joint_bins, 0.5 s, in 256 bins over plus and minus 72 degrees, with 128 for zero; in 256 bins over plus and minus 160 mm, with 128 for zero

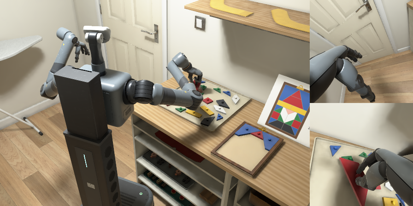R joints 44 50 -42 97 28 -102 93, 643 -302 80, 0 -1 -100, 56 -83 1, 1, tips 16 32 123, 24 57 125, 6 44 70, -13 41 62. L joints 7 49 31 131 58 -108 16, 451 427 227, 0 0 -100, -100 0 0, 96, tips 17 13 122, 29 -106 123, 6 -107 125, -18 -107 121. Torso joints 576. Base. Camera -999 -795 1105, 74 36 -57, 42 -91 -3

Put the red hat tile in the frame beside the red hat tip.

79 174 162 162 147 166 103 0 128 128 128 128 128 128 128 128 128 128 128 128 128 128 128 128 128 128 128 255 128 128 128 128 128 128 128 128 128 128 128 128 127 128 128 128
